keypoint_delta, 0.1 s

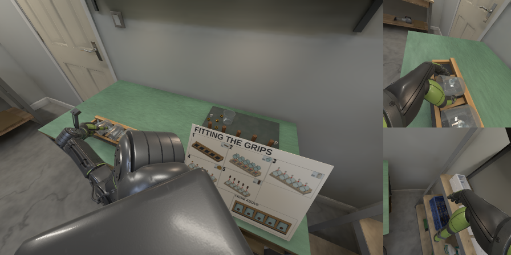R 521 109 -57, 0 100 0, 91 0 41, 96, tips 15 -12 123, 21 106 124, 4 106 125, -13 107 122, -28 104 102. L -493 551 535, 40 63 67, 91 -15 -40, 54, tips 15 -14 125, 24 -81 125, 6 -84 125, -10 -41 59, -21 -40 54. Base. Head 66 46. Camera 615, 0 72 69, 100 0 0

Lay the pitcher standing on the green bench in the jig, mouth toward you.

R500500500 L500487500486501506512497495t503465491i499519497m500518496r500500499l500500499 B500500500 E499500
